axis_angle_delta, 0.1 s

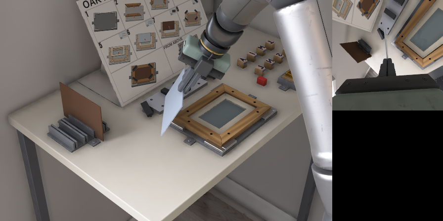R 562 -183 993, 38 26 -89, -67 -58 -46, 1. Camera -93 570 1665, 55 -58 -60, -72 -69 0

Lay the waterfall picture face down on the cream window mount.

position: -2.0 -3.4 -0.3; rotation: 0.27 -0.39 -0.88 13.7; gripper: 0.3
